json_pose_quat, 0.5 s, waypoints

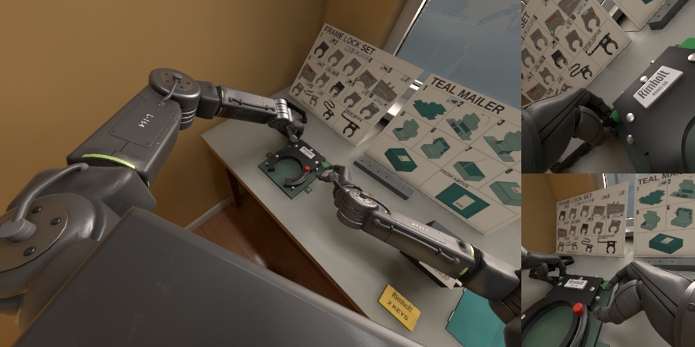R 510 -21 848, 34 68 -65, 89 -46 -2, 21, tips 13 16 105, 13 62 105, 6 36 62, -8 34 56, -18 33 50. L 643 122 804, 2 5 -100, -88 48 0, 11, tips 8 -29 103, 18 -53 105, 4 -52 106, -8 -36 47, -18 -35 43. Base. Camera 122 32 1368, 49 22 -85, 40 -91 0
{"right": {"position": [0.510, -0.021, 0.848], "rotation": [0.223, -0.778, -0.468, -0.355], "gripper": 0.021, "thumb": [0.013, 0.016, 0.105], "index": [0.013, 0.062, 0.105], "middle": [0.006, 0.036, 0.062], "ring": [-0.008, 0.034, 0.056], "little": [-0.018, 0.033, 0.050]}, "left": {"position": [0.643, 0.122, 0.804], "rotation": [0.023, -0.510, 0.860, 0.015], "gripper": 0.011, "thumb": [0.008, -0.029, 0.103], "index": [0.018, -0.053, 0.105], "middle": [0.004, -0.052, 0.106], "ring": [-0.008, -0.036, 0.047], "little": [-0.018, -0.035, 0.043]}, "base": [0.000, 0.000, 0.000]}

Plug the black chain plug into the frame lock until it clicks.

{"right": {"position": [0.510, -0.022, 0.848], "rotation": [0.224, -0.778, -0.468, -0.356], "index": [0.013, 0.063, 0.105]}, "left": {"position": [0.636, 0.111, 0.806], "rotation": [0.020, -0.503, 0.864, 0.013], "gripper": 0.000, "thumb": [0.018, -0.071, 0.074], "index": [0.016, -0.029, 0.094], "middle": [0.004, -0.027, 0.091], "ring": [-0.008, -0.035, 0.048]}}
